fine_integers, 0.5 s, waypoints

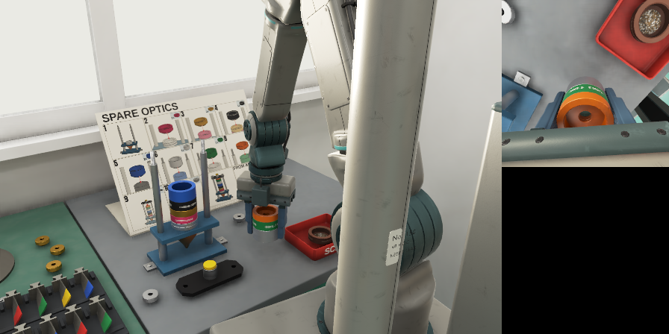R 388 7 64, 0 0 -100, -71 -71 0, 55. Camera -319 378 541, 83 -40 -39, -44 -90 -1
38809,659,6446,-29019,12000,23,5527

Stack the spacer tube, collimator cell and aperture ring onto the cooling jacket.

41151,13272,20691,-29006,12009,7,4524
